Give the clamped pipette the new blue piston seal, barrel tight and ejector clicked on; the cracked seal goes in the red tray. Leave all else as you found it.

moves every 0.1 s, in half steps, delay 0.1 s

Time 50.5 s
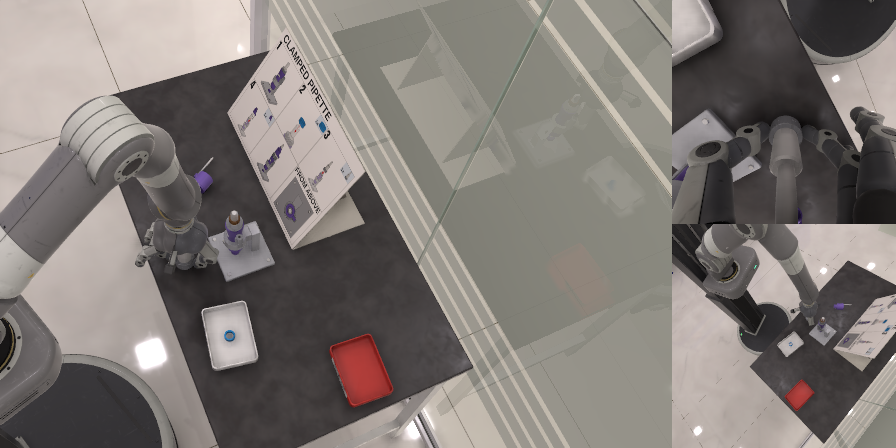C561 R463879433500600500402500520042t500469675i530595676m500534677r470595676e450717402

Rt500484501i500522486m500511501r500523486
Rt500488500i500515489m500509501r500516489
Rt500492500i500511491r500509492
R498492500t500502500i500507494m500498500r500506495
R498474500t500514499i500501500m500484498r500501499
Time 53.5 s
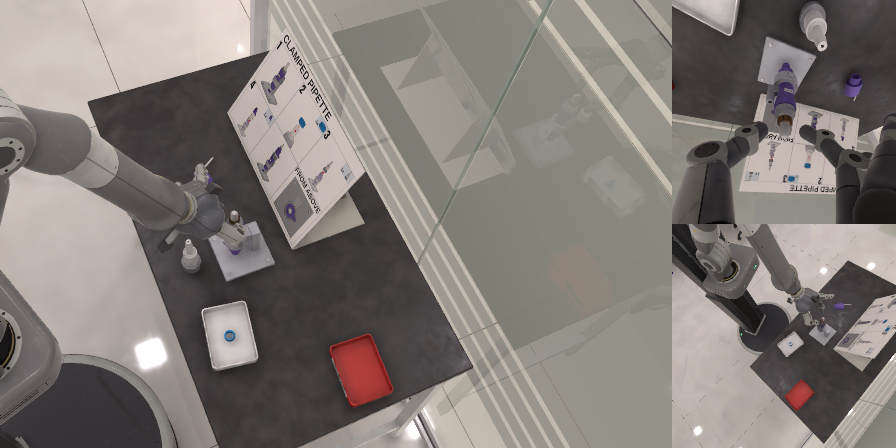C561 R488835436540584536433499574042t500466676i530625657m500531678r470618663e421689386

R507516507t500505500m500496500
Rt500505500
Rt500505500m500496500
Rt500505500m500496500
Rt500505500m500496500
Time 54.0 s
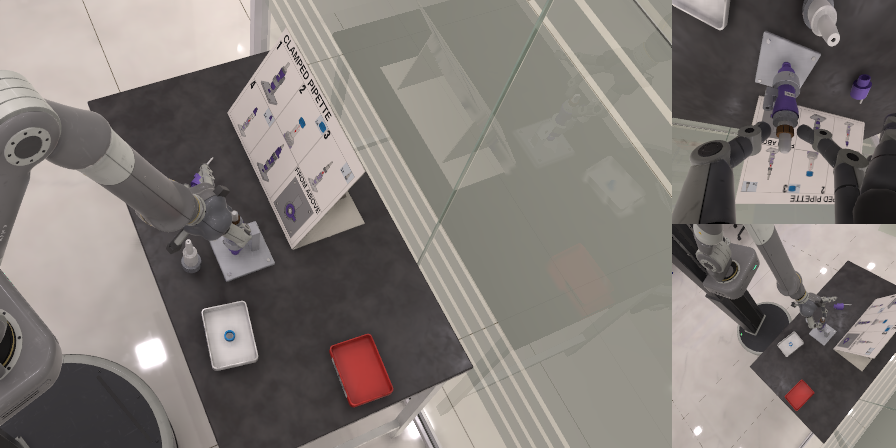C561 R490840439540584536433500574033t500471676i530625657m500528678r470624658e425693391

Rt500505500m500496500
Rt500505500m500496500
Rt500505500m500496500
Rt500505500m500496500
Rt500501500m500499500
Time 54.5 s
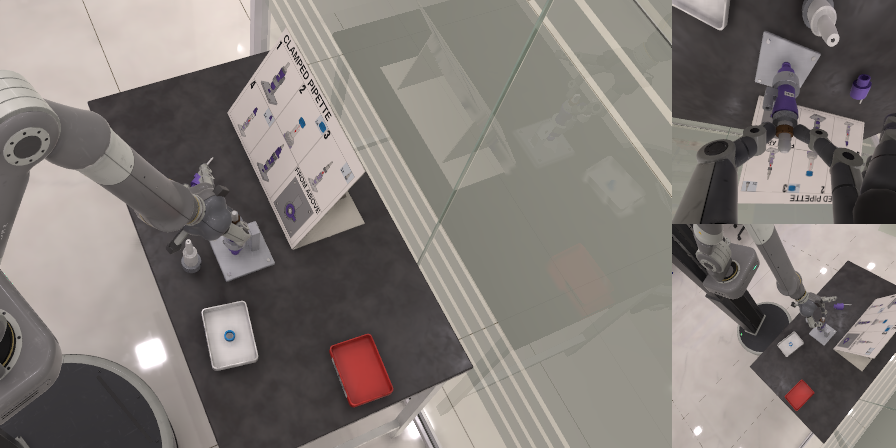C561 R490840439540584536433500574022t500477676i530625657m500522678r470624657e425693391

Rt500505498i500497503m500491497r500498501
Rt500510496i500493506m500484494r500494505
Rt500513495i500493506m500480492r500491507
Ri500492506r500492506
R500488500t500513495i500492506m500480492r500494504
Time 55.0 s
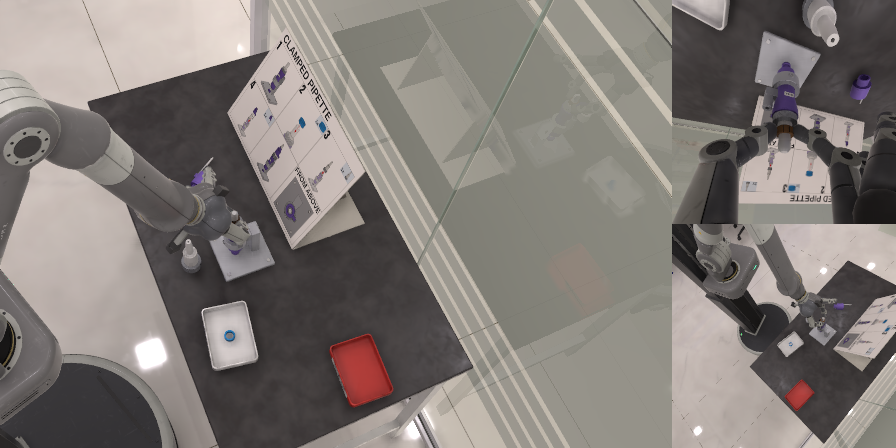C561 R490840439540584536433500574018t500480675i530619662m500521678r470614666e425693391

R500472500i500492506r500498501
R500456498i500492505r500501500
R500446498i500492505r500503498
R514448488500504502500i500492505r500503498
R531456472500512502500i500492505
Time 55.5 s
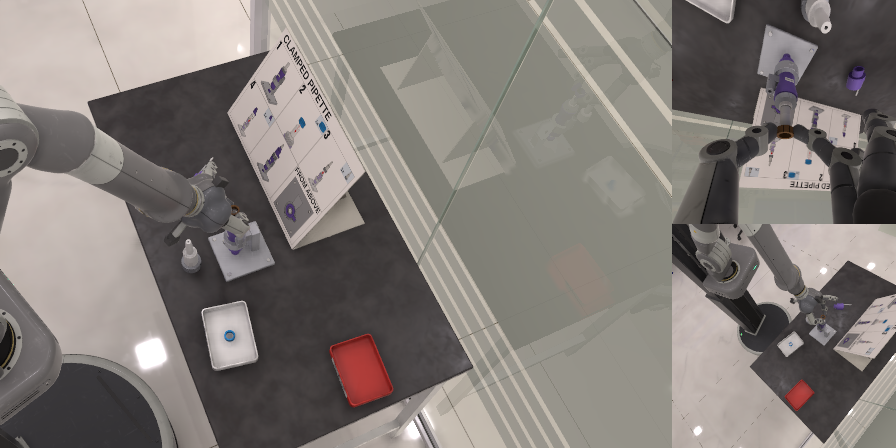C561 R490830438540584536433500575018t500480675i530607670m500521677r470608671e420688383

R554474452501520504500i500493504r500498501
R571490434503526507500
R583502426503530507500
R583512424501530506500i500498501r500497502
R583522426501526504500
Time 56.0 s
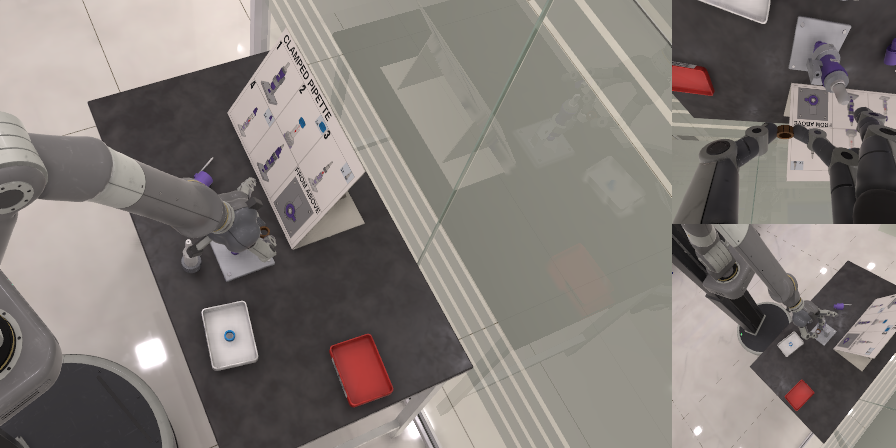C561 R508825422544585528452495588017t500480675i530599675m500521677r470606671e426687371

R583530426504522503500
R581540426502520502500
R576546427502518500500i500499500r500501499
R573550433502516500500
R571556432502512500500
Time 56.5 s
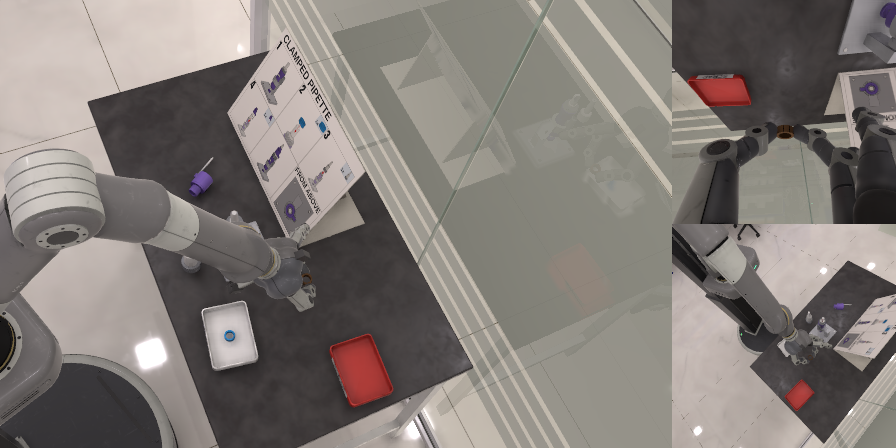C561 R530836401546586521471492595017t500480675i530597676m500521677r470603673e443695365

R571562432500510500500i500498501r500498501
R569566434500510498500
R566568440500508498500r500496502
R564570439
R560570443500504500500
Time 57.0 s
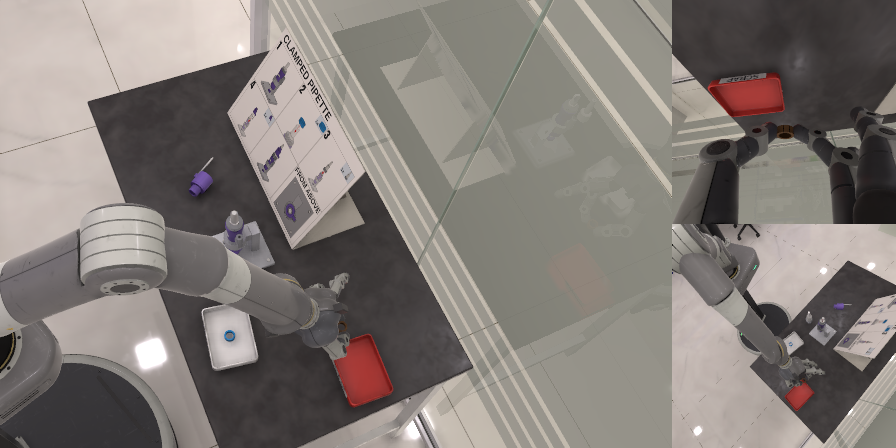C561 R549854383547587517480492598017t500480675i530595676m500521677r470601674e462710357

R553564448502504500500i500499500r500497501
R540548464
R526530476500502498500
R512514490r500497501
hold
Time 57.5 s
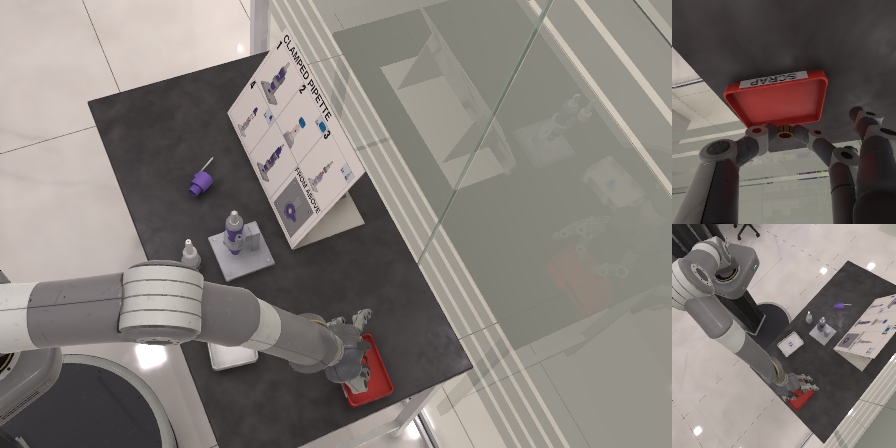C561 R561868372547587517482491598017t500480675i530594677m500521677r470598675e474726346

R500498500
hold
hold
hold
R502512498
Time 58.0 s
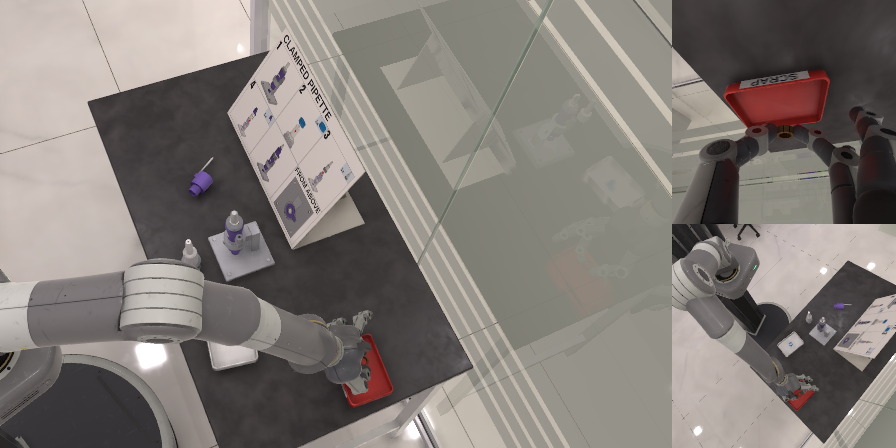C561 R561868372547586516482491598017t500480675i530594676m500521677r470595676e474727346

R504526499500500498500
R506540499
R504546499
R501536496
R500518498t500509497m500485495
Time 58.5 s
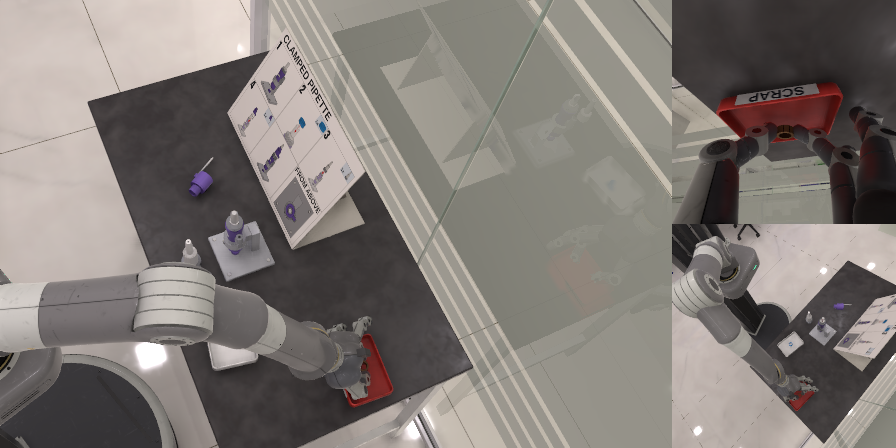C561 R562877372548586517482491598017t500480675i530594676m500521677r470595676e477733348

R500508500t500503499m500495498
Rt500499500m500501500
Rt500497501m500501500
Rt500495501m500502500
Rt500494501m500502500
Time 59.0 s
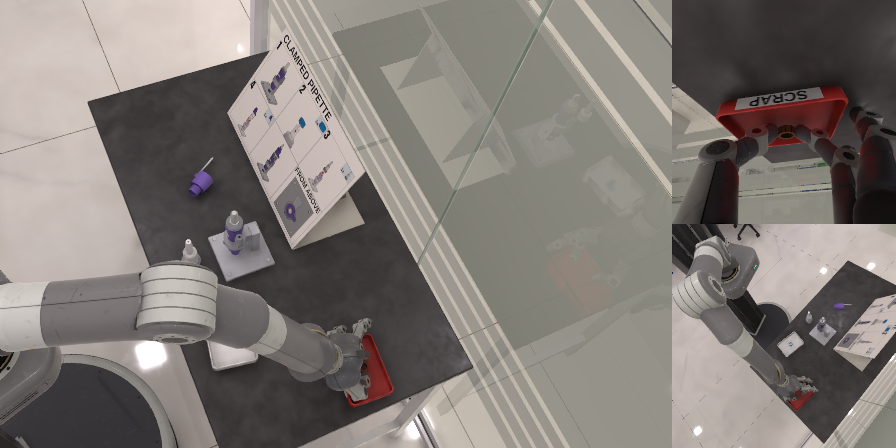C561 R562878371549586516482491598021t500480675i530594676m500524678r470595676e478734349

Rt500494501m500502499
Rt500493501
Rt500493501m500500499
Rt500492502m500499500
R498504498t500492502
R498494498t500492502
